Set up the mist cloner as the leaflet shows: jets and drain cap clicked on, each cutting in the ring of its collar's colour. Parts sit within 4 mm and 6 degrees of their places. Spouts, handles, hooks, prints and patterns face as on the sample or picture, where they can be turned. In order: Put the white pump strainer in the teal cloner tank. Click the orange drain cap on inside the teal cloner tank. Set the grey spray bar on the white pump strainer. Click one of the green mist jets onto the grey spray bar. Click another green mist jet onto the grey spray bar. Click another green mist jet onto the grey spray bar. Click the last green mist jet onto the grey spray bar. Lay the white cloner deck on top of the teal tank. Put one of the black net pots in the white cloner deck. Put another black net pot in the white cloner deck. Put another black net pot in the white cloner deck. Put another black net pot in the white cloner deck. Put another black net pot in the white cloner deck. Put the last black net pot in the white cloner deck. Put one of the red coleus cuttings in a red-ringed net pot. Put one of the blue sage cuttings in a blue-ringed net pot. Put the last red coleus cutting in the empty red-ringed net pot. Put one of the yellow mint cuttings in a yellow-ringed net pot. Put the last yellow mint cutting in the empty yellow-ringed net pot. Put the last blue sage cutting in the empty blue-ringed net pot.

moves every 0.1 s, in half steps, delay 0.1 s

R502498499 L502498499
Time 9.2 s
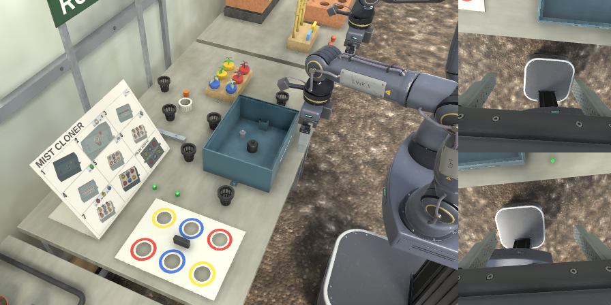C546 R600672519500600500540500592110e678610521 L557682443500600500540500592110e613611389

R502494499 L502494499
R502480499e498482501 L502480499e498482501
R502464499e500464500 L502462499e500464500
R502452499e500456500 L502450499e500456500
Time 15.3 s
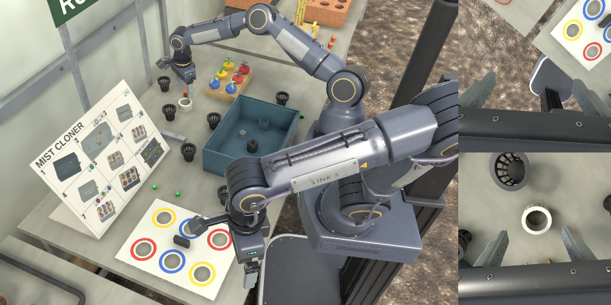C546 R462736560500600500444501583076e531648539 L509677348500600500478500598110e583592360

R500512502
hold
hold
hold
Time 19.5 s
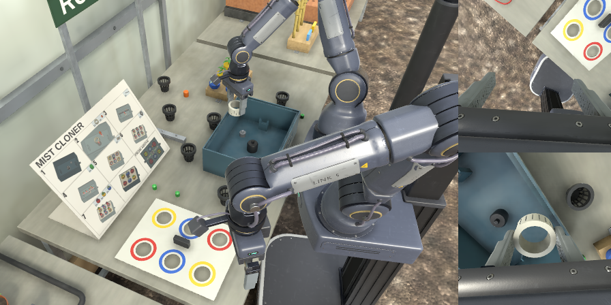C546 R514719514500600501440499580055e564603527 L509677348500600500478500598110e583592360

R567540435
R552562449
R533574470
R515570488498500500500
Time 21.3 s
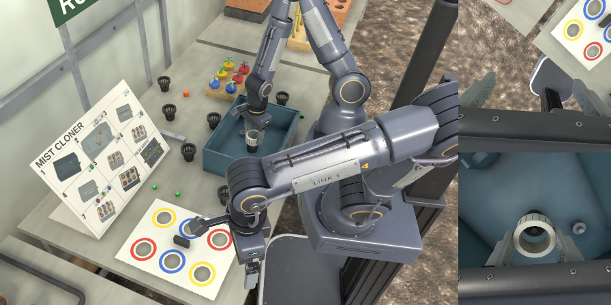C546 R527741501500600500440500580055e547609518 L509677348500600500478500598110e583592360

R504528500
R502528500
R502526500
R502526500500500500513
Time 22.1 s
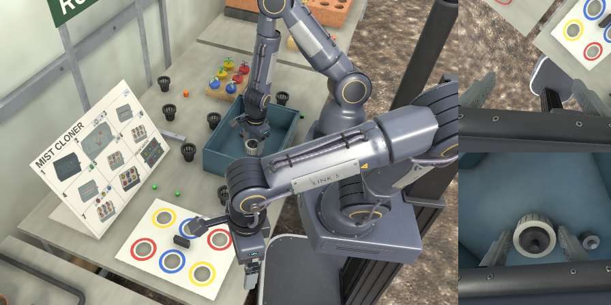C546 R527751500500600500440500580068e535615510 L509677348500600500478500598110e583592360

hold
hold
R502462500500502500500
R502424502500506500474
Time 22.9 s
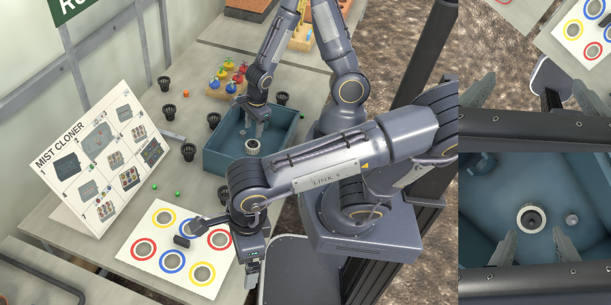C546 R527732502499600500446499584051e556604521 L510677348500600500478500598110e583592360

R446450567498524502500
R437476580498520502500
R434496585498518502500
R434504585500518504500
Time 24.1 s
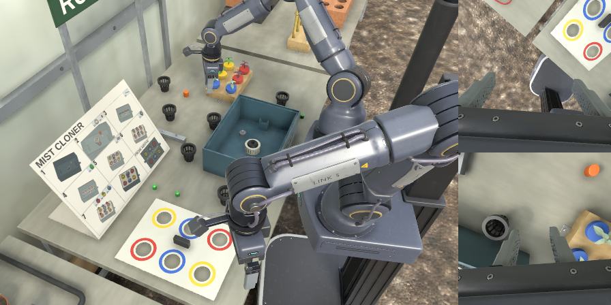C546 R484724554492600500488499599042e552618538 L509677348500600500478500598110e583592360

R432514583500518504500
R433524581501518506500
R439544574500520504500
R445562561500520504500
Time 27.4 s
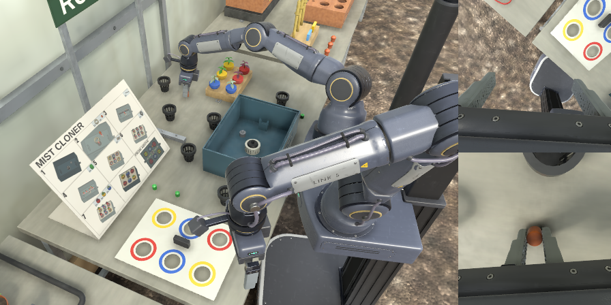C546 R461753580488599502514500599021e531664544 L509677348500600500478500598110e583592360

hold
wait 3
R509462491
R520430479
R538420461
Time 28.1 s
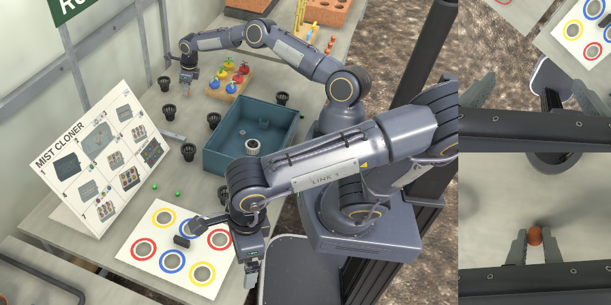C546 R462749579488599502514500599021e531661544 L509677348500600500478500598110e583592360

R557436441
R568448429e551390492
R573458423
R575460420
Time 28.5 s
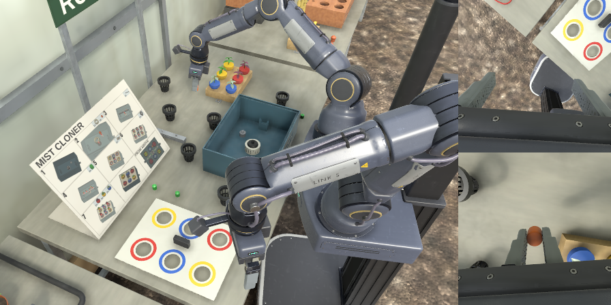C546 R474736567488599502515500599021e540636543 L509677348500600500478500598110e583592360

R575460420
R575460422
R577460420
R575460422
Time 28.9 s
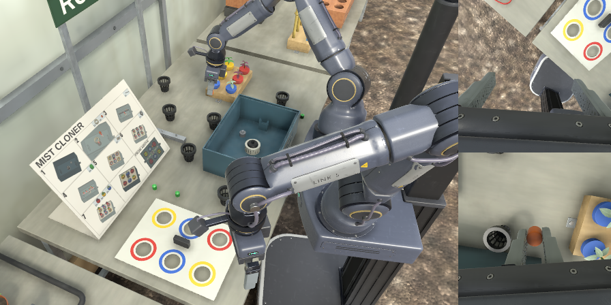C546 R490727550488599502514500599021e551617537 L510677348500600500478500598110e583592360

R575460422
R575462422
R577466420
R575486422
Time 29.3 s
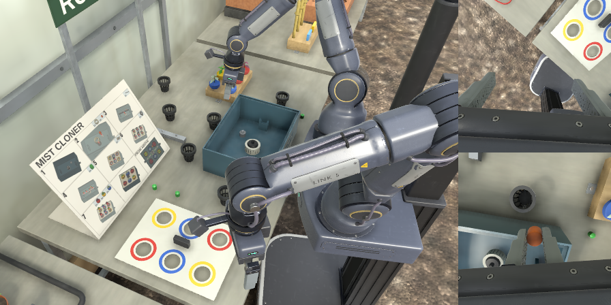C546 R506719533488599502514500599021e564604528 L509677348500600500478500598110e583592360

R570514427
R550556450
R529588470
R513594488
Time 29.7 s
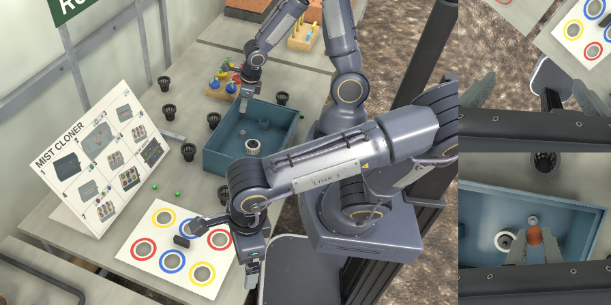C546 R518723521488599502514500599021e567599523 L510677348500600500478500598110e583592360

R504582498
R502550500
hold
hold
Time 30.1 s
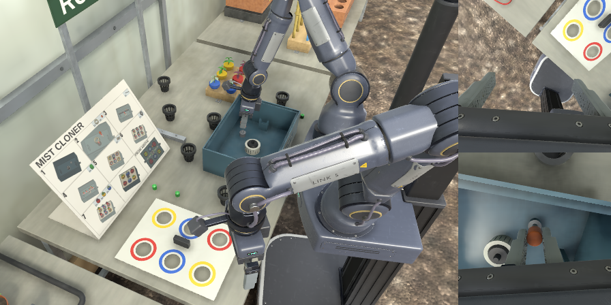C546 R519740519488599502514500599021e550607522 L509677348500600500478500598110e583592360

hold
R502516500
R502530500
R502528502
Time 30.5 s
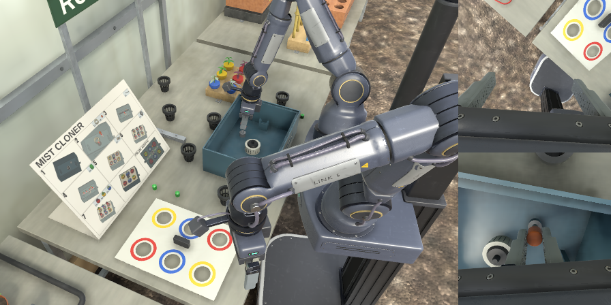C546 R519742519488599502514500599021e549608521 L510677348500600500478500598110e583592360

R502520502
R502514500
R502512500
R502508500
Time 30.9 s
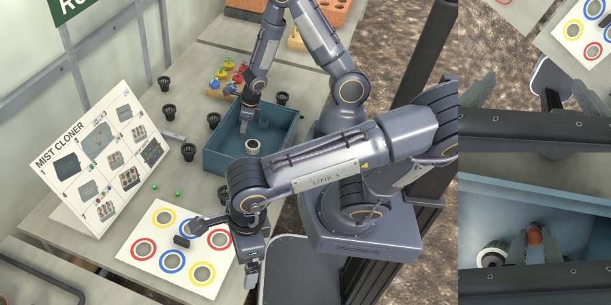C546 R519746519488599502514500599021e543612519 L509677348500600500478500598110e583592360

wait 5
R504500502
hold
hold
R504508502
R504512502
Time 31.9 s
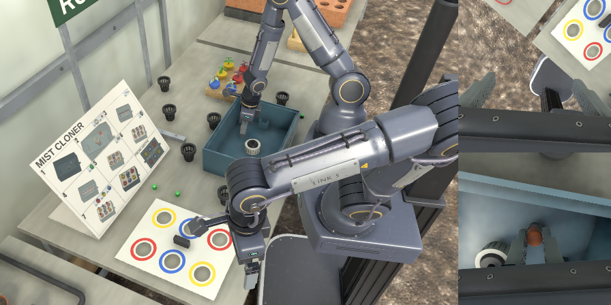C546 R519748519488599502514500599021e542613519 L509677348500600500478500598110e583592360

hold
R504512502
hold
hold
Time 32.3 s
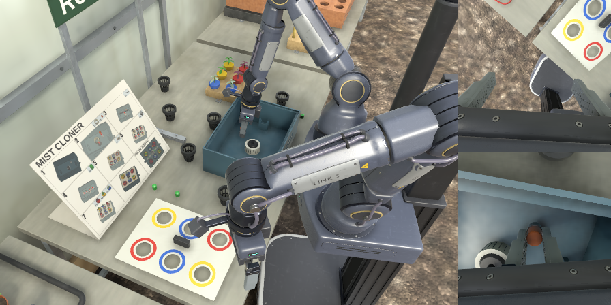C546 R519748519488599502514500599021e541613519 L510677348500600500478500598110e583592360

R504506501
R504502501500500498513
R504500501
L502498502
hold
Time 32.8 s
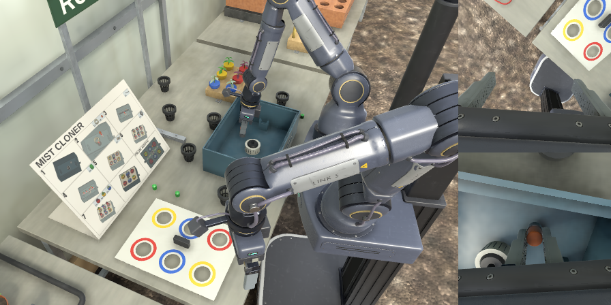C546 R519748519488599502514500599021e542613519 L509677348500600500478500598110e583592360

hold
hold
hold
hold
R500486500500500496500
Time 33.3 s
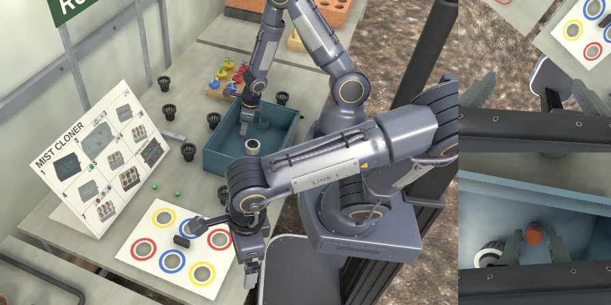C546 R519748519488599502514500599034e542613519 L509677348500600500478500598110e583592360

R500472500499500490500
R500470502498500486500e539492542
R502478500498500484500
R502486500499500488500
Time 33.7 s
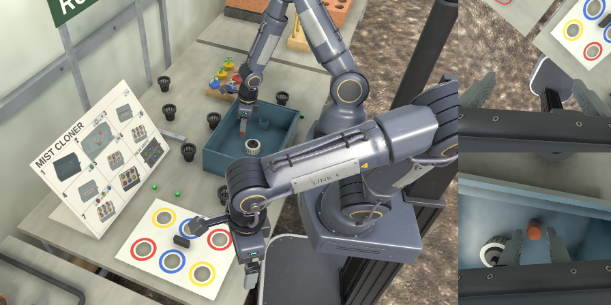C546 R519743519495600501514500599034e548611524 L509677348500600500478500598110e583592360

hold
hold
R502500500500500500466
hold
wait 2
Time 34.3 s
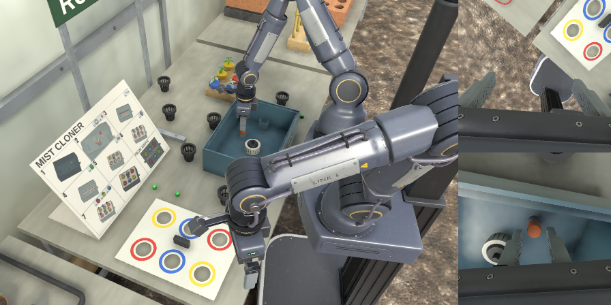C546 R519742519500600500514500599034e549611526 L509677348500600500478500598110e583592360

hold
hold
hold
hold
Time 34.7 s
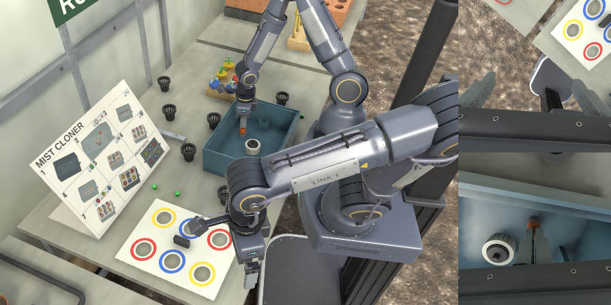C546 R519742519500600500514500599000e549611526 L509677348500600500478500598110e583592360

R502500500
R502508500
R502518500
R502522500
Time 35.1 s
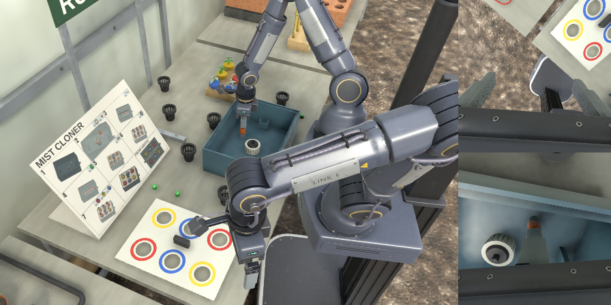C546 R519743519500600500514500599000e548612526 L509677348500600500478500598110e583592360

R502520500
R500522502
hold
R500522502498500500500
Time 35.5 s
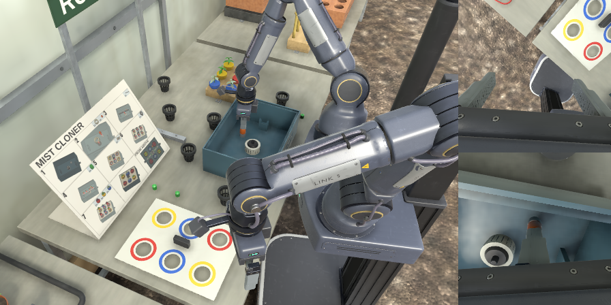C546 R519744519500600501514499599000e547612526 L510677348500600500478500598110e583592360

hold
hold
R500484502500502502500
R496446502501504506540
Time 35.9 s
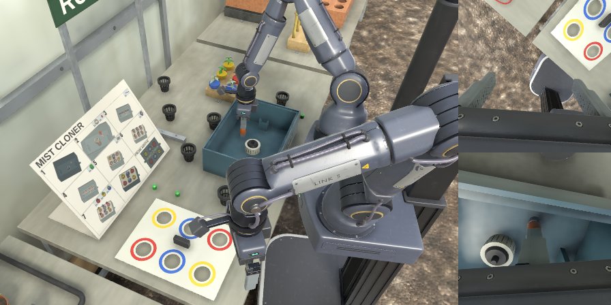C546 R519744519500600500514500599000e547613527 L510677348500600500478500598110e583592360

R486410500503506510500
R471402497504508514500
R441418497504512518500
R413448500504512518500
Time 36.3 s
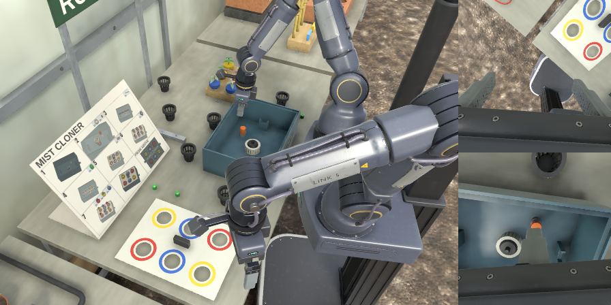C546 R514726519492600502520499598002e560603524 L510677348500600500478500598110e583592360

R395478499504510516500
R391498497504510514500
R389508499504510514500
R387512500504510514500
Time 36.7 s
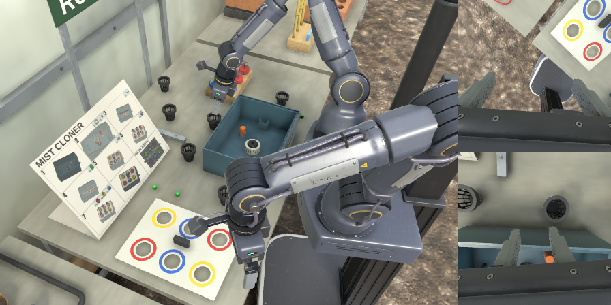C546 R491722519481598506528499596040e555604521 L509677348500600500478500598110e583592360

R391512499504508514500e436542486
R393512499504508514500e440544483
R391512499504510514500e439548479
R393510499504508514500e441548477
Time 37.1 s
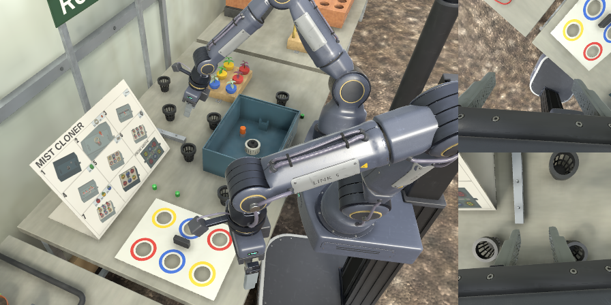C546 R467725518473596510534499594040e541613517 L509677348500600500478500598110e583592360

R403508500504508514500e447548478
R421508500503506512500e457542481
R456504501503504506500e474528489
R486500502
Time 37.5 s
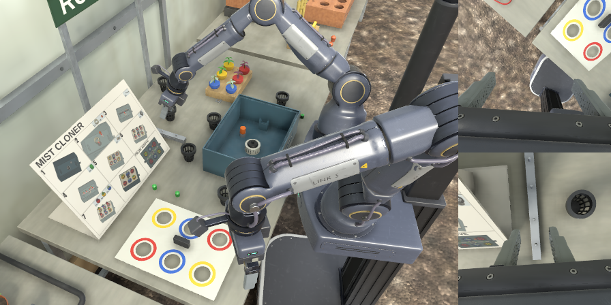C546 R448727518466593514539500592040e530623513 L509677348500600500478500598110e583592360

hold
hold
R504528500497500494500
R506558499494500487500
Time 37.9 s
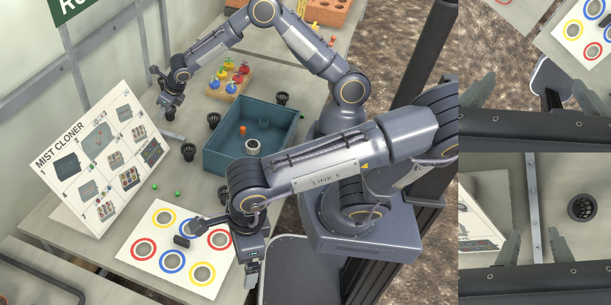C546 R447728518466593515540500592040e529624512 L509677348500600500478500598110e583592360

R506574499492500483500
R504574500492500485500
R504564500495500491500
R504554500
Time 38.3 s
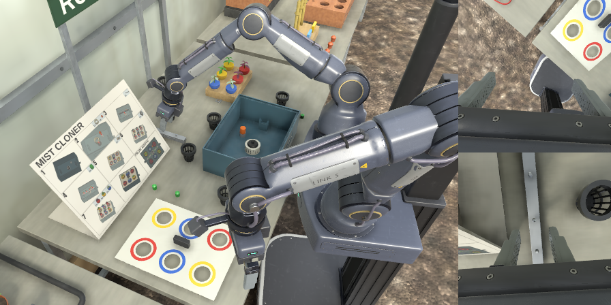C546 R448743518478597510540500592040e523635515 L509677348500600500478500598110e583592360

R502546500
R502542500
R500526500
hold
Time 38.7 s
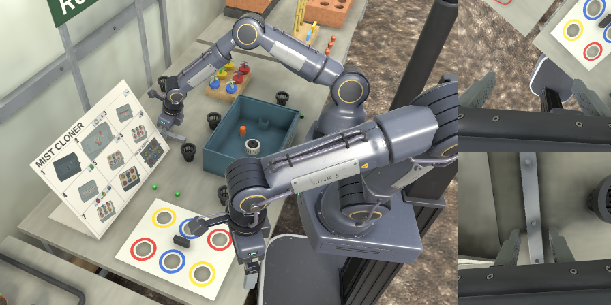C546 R448753518478597509540500592040e519643515 L509677348500600500478500598110e583592360

hold
R504496501500500500460
R502498500
hold
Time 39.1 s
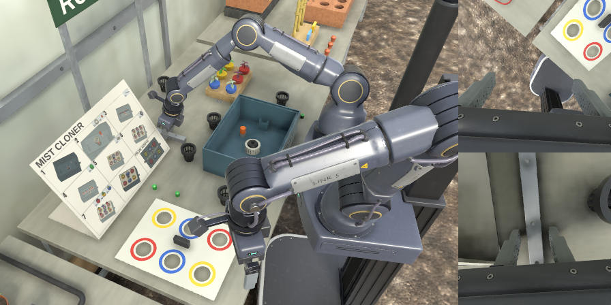C546 R448754518478597509540500592040e519644515 L509677348500600500478500598110e583592360

hold
hold
hold
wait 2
R510466501500508500500
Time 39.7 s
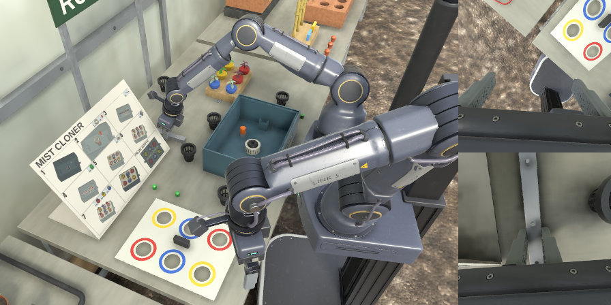C546 R448754518478597509540500592019e519644515 L509677348500600500478500598110e583592360

R518432500500518500500
R526412497500526502500
R532410494500534500500
R537412493500536500500
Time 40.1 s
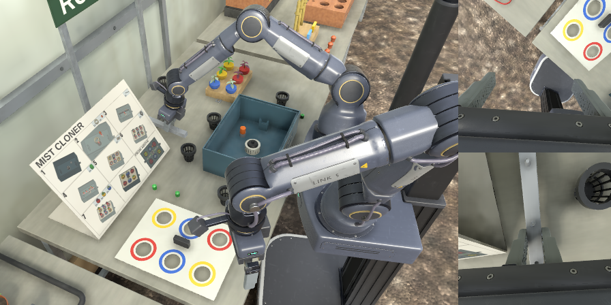C546 R451742517479597512550501587019e523634513 L509677348500600500478500598110e583592360

R543422491500536500500e536436480
R551432486500538500500
R558446481500538498500
R566460476500536498500
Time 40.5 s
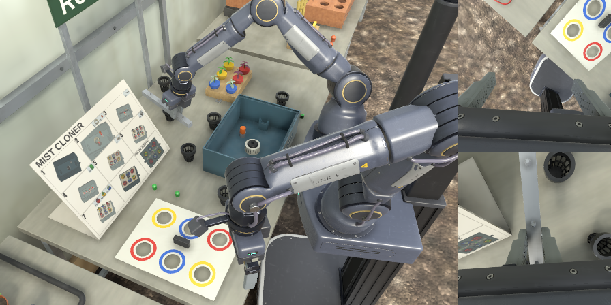C546 R460725515483597517572501569019e531619507 L509677348500600500478500598110e583592360

R573472471500536500500
R582484466500536500500
R586492461500536500500
R588498461500538500500
